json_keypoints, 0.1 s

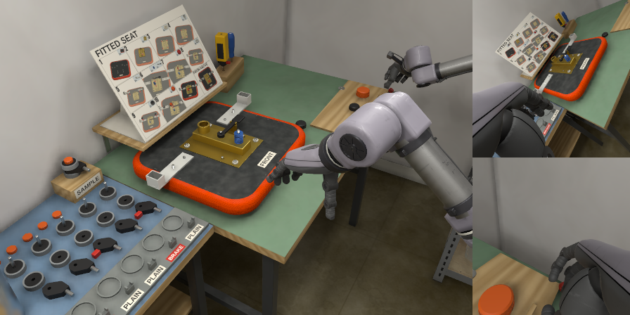R 330 -644 61, 41 -6 -91, -12 -99 1, 18, tips 15 24 109, 23 69 109, 5 44 74, -11 40 66, -27 38 59. L 475 325 325, 6 6 -100, -74 67 0, 96, tips 15 12 123, 26 -105 124, 5 -106 125, -16 -106 122, -40 -102 103. Base. Camera 412 939 893, 25 -75 -62, -96 -29 -3
{"right": {"points": [280.9, -636.7, 169.7, 332.7, -625.5, 60.4, 328.3, -662.8, 60.9], "thumb": [15.0, 23.9, 108.6], "index": [22.9, 69.2, 109.4], "middle": [5.0, 43.7, 73.9], "ring": [-11.3, 40.5, 65.7], "little": [-27.1, 37.6, 59.1]}, "left": {"points": [468.0, 317.0, 444.3, 431.8, 363.5, 324.8, 518.0, 285.9, 324.8], "thumb": [15.1, 12.0, 123.1], "index": [25.9, -105.5, 124.4], "middle": [5.0, -106.2, 125.3], "ring": [-16.1, -106.3, 121.7], "little": [-39.7, -102.1, 103.2]}, "base": [0.0, 0.0, 0.000]}

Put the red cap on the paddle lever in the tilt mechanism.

{"right": {"points": [244.6, -661.9, 155.4, 301.5, -656.8, 48.2, 293.5, -693.2, 48.7], "thumb": [15.0, 23.7, 108.6], "index": [22.6, 69.3, 109.3], "middle": [5.0, 43.8, 73.5], "ring": [-11.5, 40.5, 65.8], "little": [-27.4, 37.8, 58.4]}, "left": {"points": [467.9, 316.9, 444.3, 431.7, 363.5, 324.8, 518.0, 285.9, 324.7], "thumb": [15.0, 11.9, 123.1], "index": [25.9, -105.4, 124.4], "little": [-39.7, -102.0, 103.2]}}
